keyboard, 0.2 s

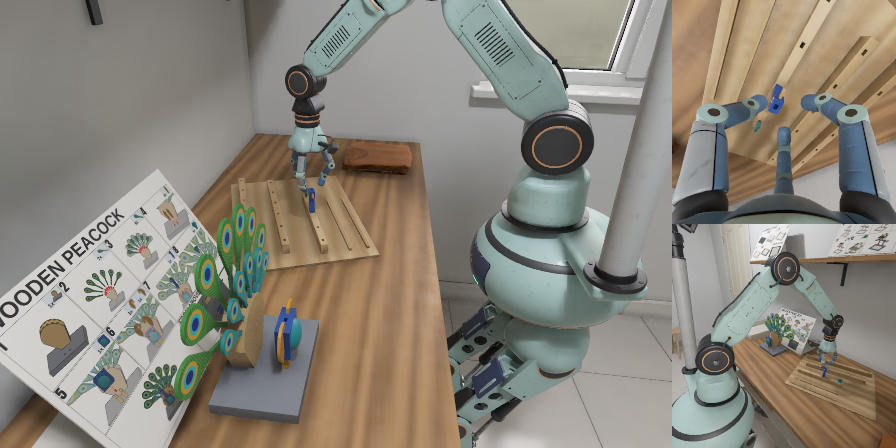R -61 466 962, 1 100 -2, -97 0 -23, 44, tips 0 -30 147, 26 15 147, -26 15 147. Base. Camera 595, 1 52 85, 100 -2 0

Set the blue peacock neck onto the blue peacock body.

> a2 f6 w6
